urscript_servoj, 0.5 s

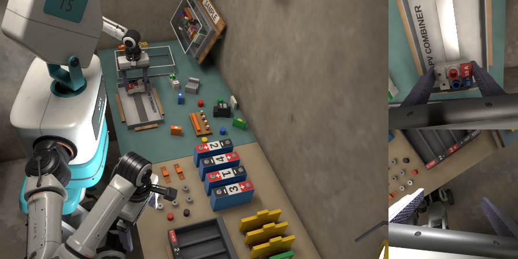R joints 101 80 -69 130 -67 113 -100, 289 -330 268, 0 0 -100, -42 -91 0, 128. L joints 73 119 -96 133 81 -69 -59, 198 468 52, 0 0 -100, -96 -27 0, 75. Torso joints 309. Base. Camera 372 -799 1187, 6 66 -75, 100 -2 6
servoj([1.7715, 1.4043, -1.2111, 2.2743, -1.1616, 1.9641, -1.7470]) # right
rq_move(0) # right
servoj([1.2801, 2.0781, -1.6799, 2.3235, 1.4185, -1.2074, -1.0315]) # left
rq_move(105) # left
set_torso([0.309])
set_base([0.000, 0.000, 0.0000])

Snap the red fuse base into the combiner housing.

servoj([1.7718, 1.4007, -1.2113, 2.2735, -1.1615, 1.9647, -1.7440]) # right
servoj([1.2610, 2.0644, -1.7278, 2.3033, 1.3833, -1.1523, -1.0306]) # left
rq_move(123) # left
set_base([0.000, 0.000, 0.0002])
